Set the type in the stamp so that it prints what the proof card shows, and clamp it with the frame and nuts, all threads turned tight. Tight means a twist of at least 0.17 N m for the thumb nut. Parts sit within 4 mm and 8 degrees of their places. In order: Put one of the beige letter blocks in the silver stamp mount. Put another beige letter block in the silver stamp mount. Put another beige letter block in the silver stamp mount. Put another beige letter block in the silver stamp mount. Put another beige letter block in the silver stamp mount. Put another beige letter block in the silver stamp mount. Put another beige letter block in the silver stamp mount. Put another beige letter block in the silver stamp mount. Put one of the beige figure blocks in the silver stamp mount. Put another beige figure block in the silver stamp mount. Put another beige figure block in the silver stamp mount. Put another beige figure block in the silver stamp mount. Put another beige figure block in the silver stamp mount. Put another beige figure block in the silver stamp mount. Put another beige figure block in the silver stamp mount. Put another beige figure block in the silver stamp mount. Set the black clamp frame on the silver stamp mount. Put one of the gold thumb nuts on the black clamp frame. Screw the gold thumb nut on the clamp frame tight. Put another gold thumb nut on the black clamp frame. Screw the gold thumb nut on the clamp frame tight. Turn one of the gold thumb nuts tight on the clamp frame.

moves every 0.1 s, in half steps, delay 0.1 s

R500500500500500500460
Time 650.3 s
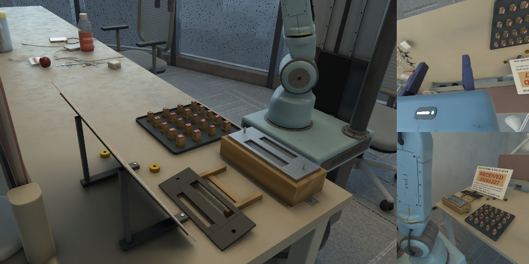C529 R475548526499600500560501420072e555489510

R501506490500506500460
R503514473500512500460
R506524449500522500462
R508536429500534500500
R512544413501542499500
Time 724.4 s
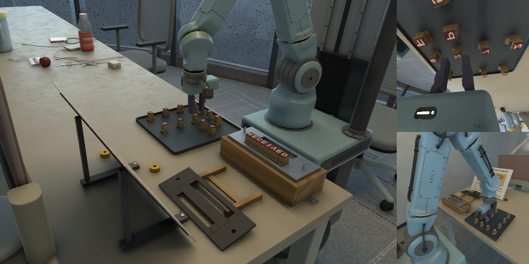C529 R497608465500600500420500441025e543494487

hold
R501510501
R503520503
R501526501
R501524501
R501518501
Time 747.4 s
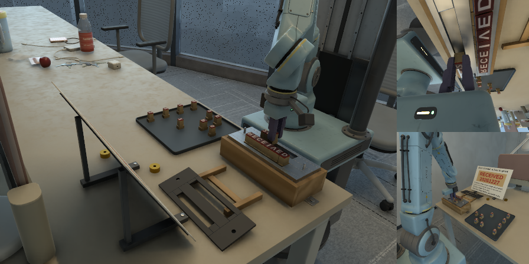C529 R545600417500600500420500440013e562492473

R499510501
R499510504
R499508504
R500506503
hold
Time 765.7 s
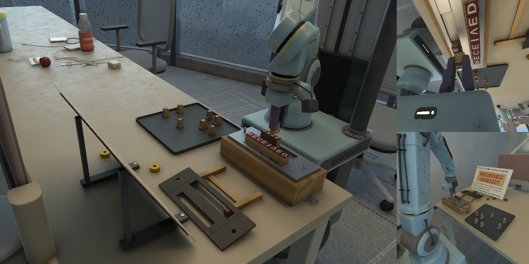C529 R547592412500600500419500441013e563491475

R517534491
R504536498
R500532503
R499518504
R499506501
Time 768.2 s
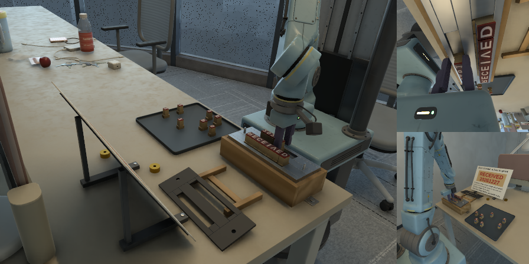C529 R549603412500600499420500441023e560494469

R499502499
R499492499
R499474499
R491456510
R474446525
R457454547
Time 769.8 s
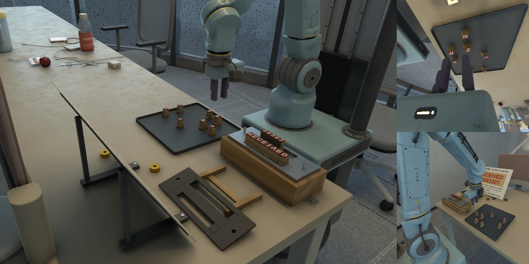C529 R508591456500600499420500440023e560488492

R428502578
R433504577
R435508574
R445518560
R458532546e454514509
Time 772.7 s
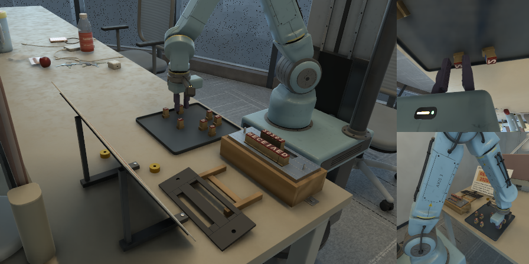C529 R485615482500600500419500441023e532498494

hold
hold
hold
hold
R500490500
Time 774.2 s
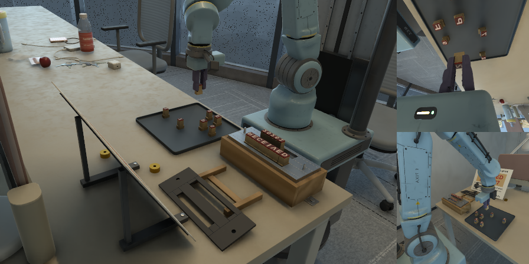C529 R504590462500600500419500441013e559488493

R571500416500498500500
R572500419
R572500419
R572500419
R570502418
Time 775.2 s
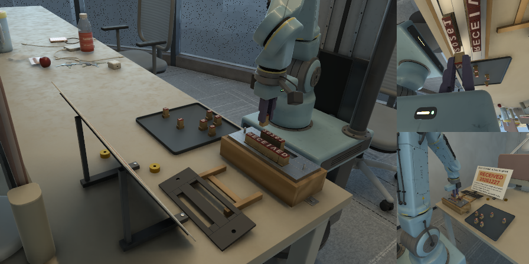C529 R544591418500600500419500441013e564490479

R547506446
R532516462
R518530481
R507536493
R500534500
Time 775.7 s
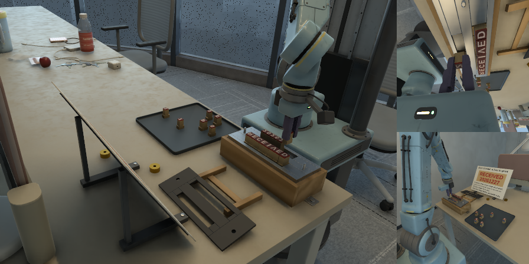C529 R552596409500600500419500441013e562493470

R497526503
hold
hold
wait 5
R500502503
R499506504499500499500
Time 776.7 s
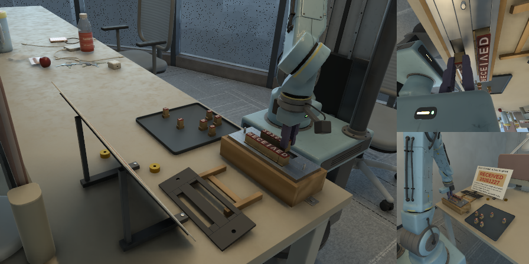C529 R551600409500600500419500441013e561494469

R497508503
R499510501
R500510503
R499508504
R500506503
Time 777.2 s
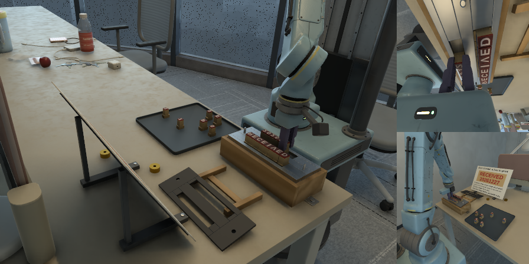C529 R551602410500600499419500441013e560494468

R499506501
hold
hold
R499502501500500500510
hold
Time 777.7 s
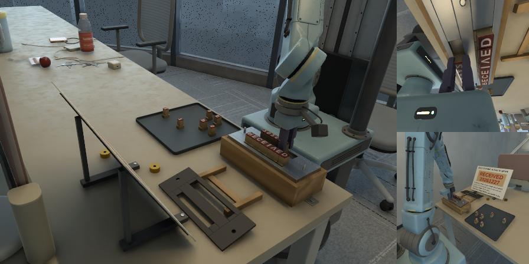C529 R551602410501600499419500441018e560494468

R501502501
hold
R500502500
R499502499
R499490499
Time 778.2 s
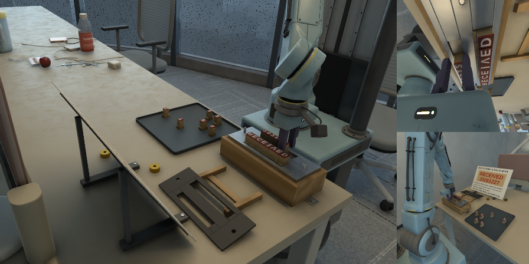C529 R550603410501600499419500441023e560494468

R499470499
R489454509
R469448525
R447458546
R428480561
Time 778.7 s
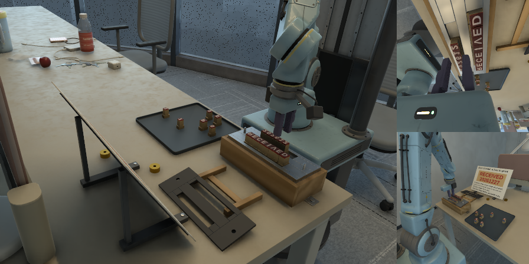C529 R544592415501600499419500441023e562491477

R420496570
R418500571
R417500573
R415502572
R415500572
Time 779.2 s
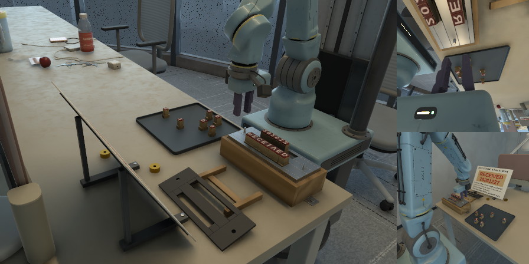C529 R521591435501600499420500441023e559489485

R417500570
R417500570
R417500573
R417500573
R415502572501500501500
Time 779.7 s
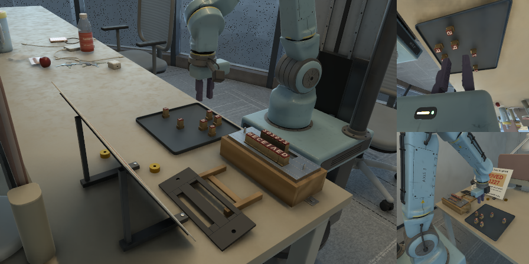C529 R498591454501600499420500441023e551491490

R418504569e454514518
R421506569e451516521
R433516558
R448530545
R463542531
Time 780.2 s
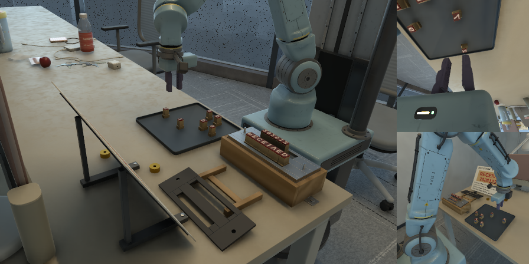C529 R478595471500600500420500441023e539495494

R475554521
R486556512
R496548504
R500530500
R500512500
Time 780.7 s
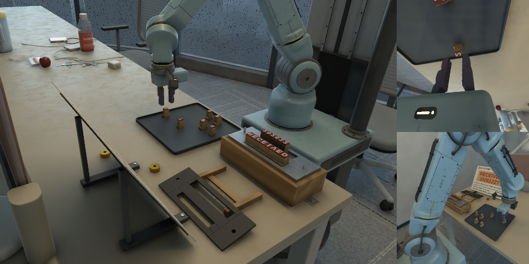C529 R474608474500600500420500440023e529500493

hold
hold
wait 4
R501510499
R503520500
R501526501
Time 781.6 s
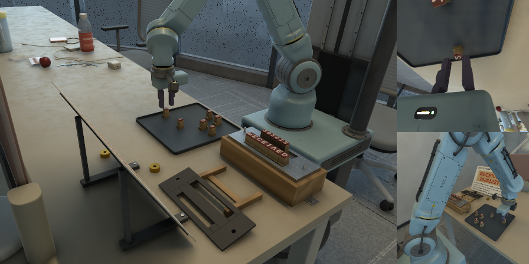C529 R475610474500600500420500441023e528501492

R501522501
R501518501
R501514501
R501508501
hold
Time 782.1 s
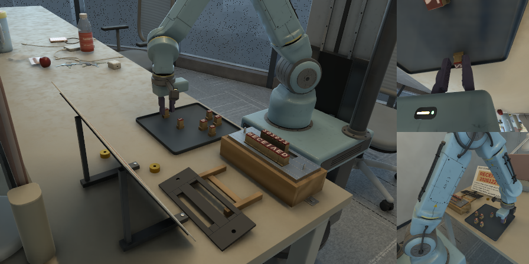C529 R475615474500600500420500441023e526503492

hold
hold
R500500500500502500484
hold
hold
hold
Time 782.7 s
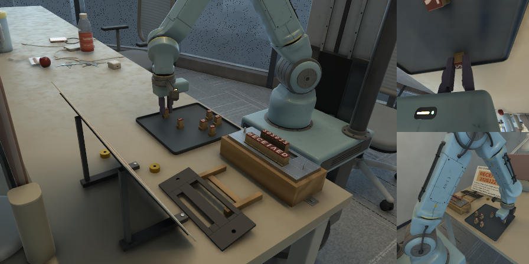C529 R475615474500600500419500441013e526503492

hold
hold
R500490500
R500474500
R500450500
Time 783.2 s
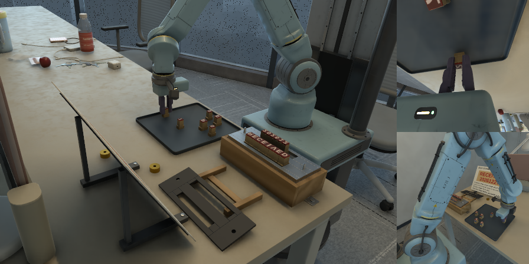C529 R475611474500600500419500441013e527501492

R500428500
R509414490
R527418473
R549438455
R567466442
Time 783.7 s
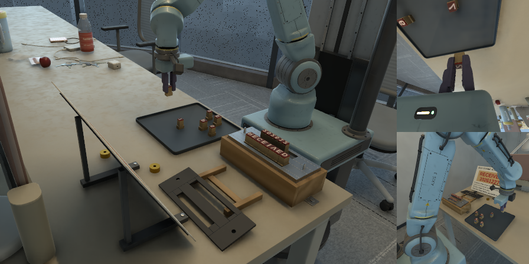C529 R481592469500600500419500441013e543493493

R575490433
R578498430
R579500429
R578500433500498500500
R578500433
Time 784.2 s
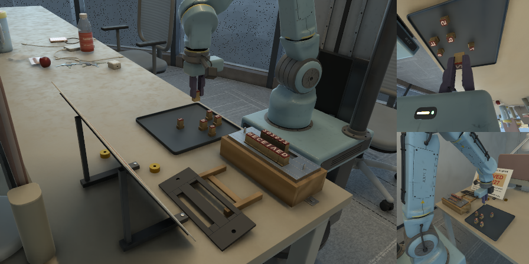C529 R502591450500600500419500441013e554490489

R576498432
R576500432
R576500432e514500488
R579500431
R576500432
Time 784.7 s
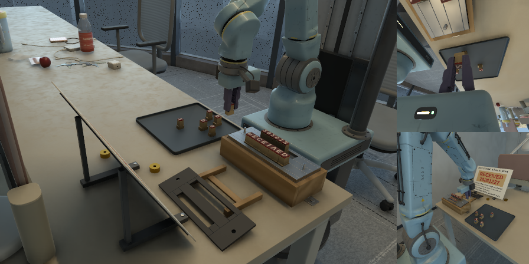C529 R524590432500600500419500441013e560489485

R578500430
R576500432
R576500432
R574500435
R564502445
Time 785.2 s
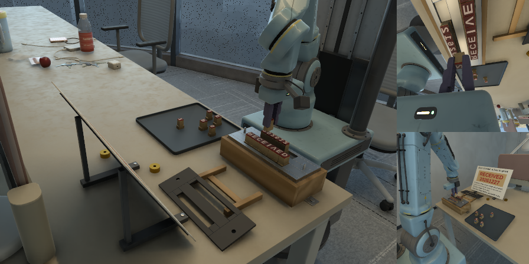C529 R545590413500600500419500441013e563491476

R550508457
R533518470
R516530485
R506534497
R500534503
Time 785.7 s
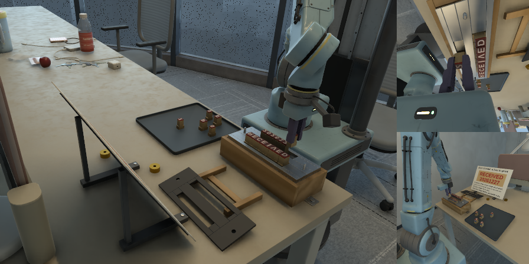C529 R553596406500600500419500441013e562494469

R497524503
R499510501
hold
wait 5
R499502501
R499506501499500499500
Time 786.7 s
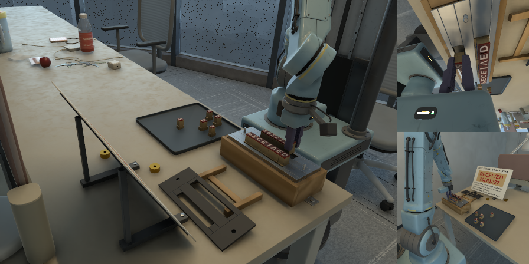C529 R553599407500600499419500441013e561494467

R500508500
R500510500
R500510503
R497508506
hold
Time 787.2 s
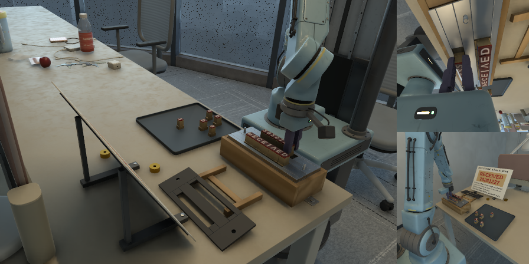C529 R553602407501600498419500441013e561495466

R499504501
hold
hold
R500502500500500500510
hold
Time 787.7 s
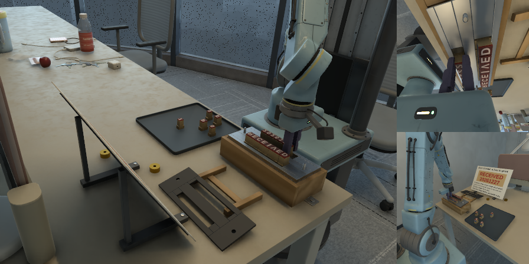C529 R553602407501600499419500441013e560495466

hold
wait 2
R500500500
R497498500
R497482500
R496464502
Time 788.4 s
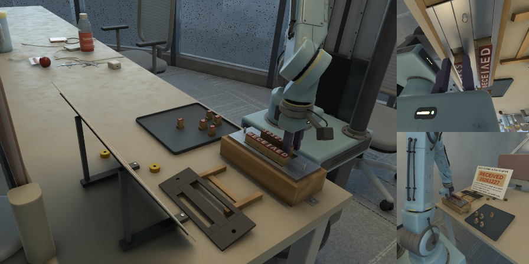C529 R552602407501600499419500441023e561495467

R481450512
R460448529
R440468548
R425490558501500501500
R415500566
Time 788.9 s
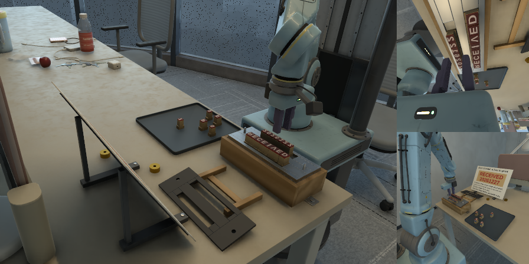C529 R542591415501600499419500441023e562491478

R416500564
R415500566
R416500564
R416500564
R415500566
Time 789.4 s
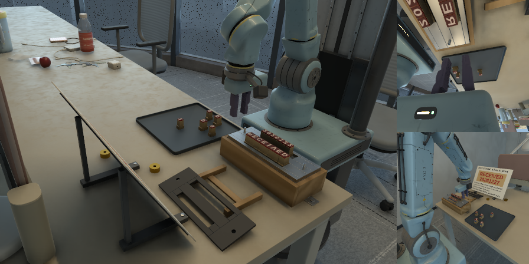C529 R519591433500600499420500441023e557490484

R416500564e465504520
R416502564
R418506563
R428512558
R441524546
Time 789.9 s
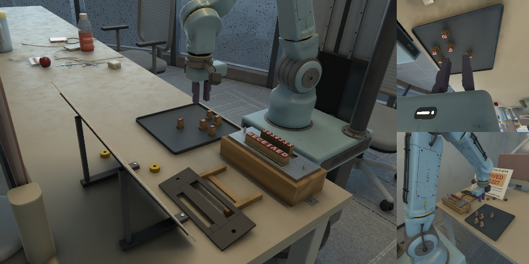C529 R496592450500600499420500441023e547492489

R456538533
R473550521
R482556514
R490550507
R497538503
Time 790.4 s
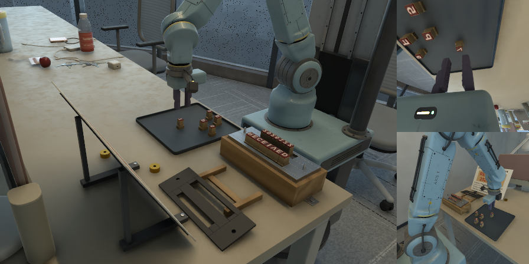C529 R486604457500600500420500441023e536497487

R503520500
hold
R500500500
hold
hold
hold
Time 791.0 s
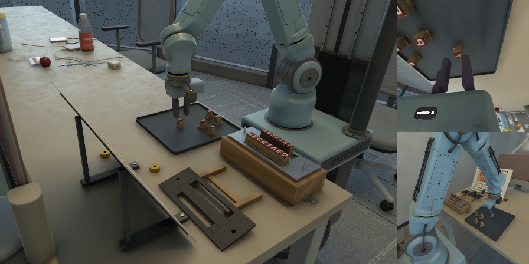C529 R486608457500600500419500441023e535498486

hold
R501510501
R501522501
R501526501501500499500
R503524500
R503518500
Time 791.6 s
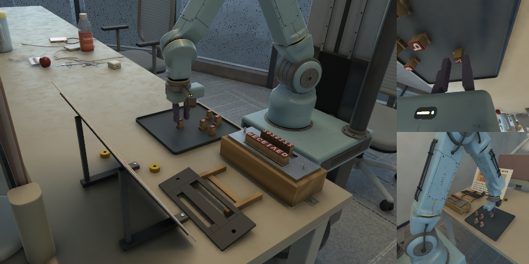C529 R487613458500600500419500441023e532500485

R501514501
R501508501
hold
hold
hold
R500500500500500500484
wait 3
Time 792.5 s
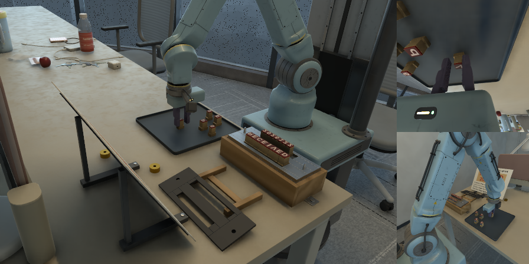C529 R487615458500600500419501441023e531501484

hold
hold
hold
hold
R499490501
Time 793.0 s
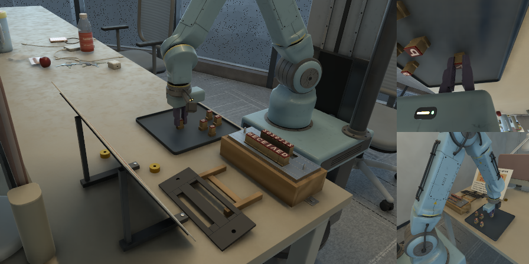C529 R487615458500600500419501441013e531501484

R499472501
R500446500
R501422499
R514412488
R536418470
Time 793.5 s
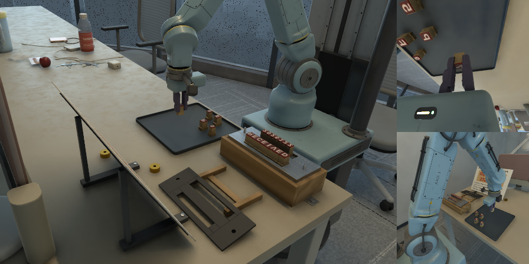C529 R488599457500600500419500441013e541495488

R557440452
R571472440
R581492433500500500500e535492494
R585500431
R583500433
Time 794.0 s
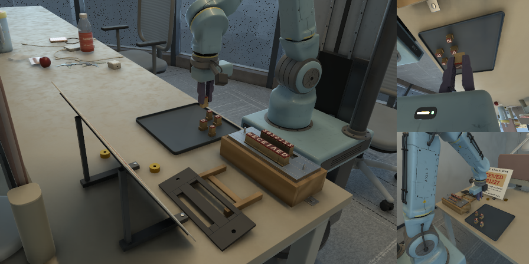C529 R508590441500600500419500441013e554491487

R583500433
R583500433
R585500431
R583500433
R585500431
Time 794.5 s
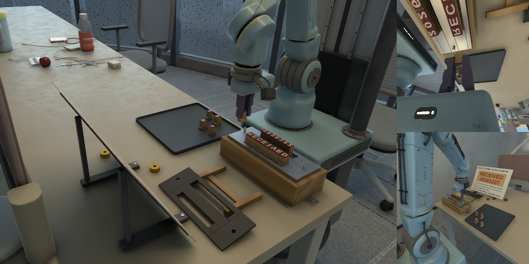C529 R531590423500600500419500441013e560490481

R585500431
R583500433
R574502440
R559506451
R541516467
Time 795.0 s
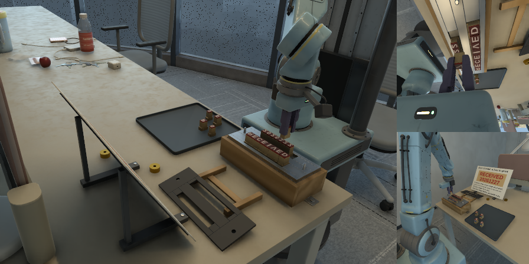C529 R552591406500600500419500441013e563493471

R523528483
R508536497
R501536501
R497526503
hold
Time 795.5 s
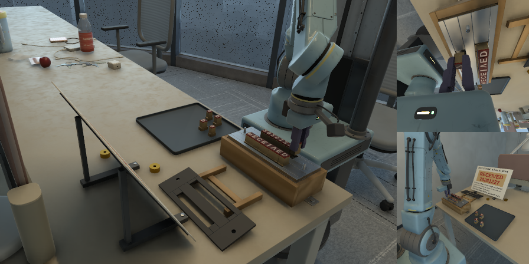C529 R555599404501600500419500441013e561495466

hold
R500500500
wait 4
R499502501
R499504501
R499506501
